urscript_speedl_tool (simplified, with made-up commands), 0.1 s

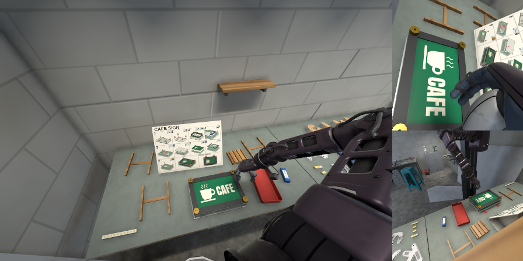R 223 580 316, 14 98 -13, -92 18 34, 40, tips 12 13 105, 20 65 106, 5 66 105, -8 33 56, -18 33 50. Base. Head -28 42. Camera 1607, 0 67 74, 100 0 0

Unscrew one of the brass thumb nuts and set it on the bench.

speedl(in_tool([0.048, -0.026, 0.192, -0.32, -0.23, -0.53]), a=5)
rq_move(128)
set_thumb([0.000, 0.000, 0.000])
set_index([0.000, 0.000, 0.000])
set_middle([0.000, 0.000, 0.000])
set_ring([0.000, 0.000, 0.000])
set_little([0.000, 0.000, 0.000])
set_base([0.000, 0.000, 0.00])
set_head([0.00, 0.00])
